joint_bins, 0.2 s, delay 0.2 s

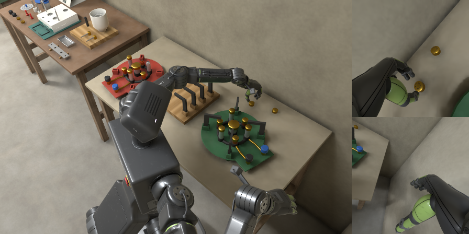R joints 63 107 -22 133 -76 83 -145, 298 -360 1154, 1 1 -100, 100 -1 1, 96, tips 15 -12 123, 21 106 124, 4 106 125, -13 107 122, -28 104 102. L joints 78 32 -87 52 65 -48 31, 698 283 871, 1 0 -100, -100 -5 -1, 35, tips 15 -22 124, 24 -71 125, 6 -72 125, -10 -40 66, -21 -39 60. Torso joints 408. Base. Camera -84 -631 2082, 23 61 -76, 91 -41 -6

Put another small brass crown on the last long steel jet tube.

128 128 128 128 128 128 128 255 128 128 128 128 128 128 128 128 128 128 128 128 128 128 128 123 125 129 123 127 133 127 68 128 126 128 128 130 128 128 130 128 128 128 128 128 128 128 128 128 128 128
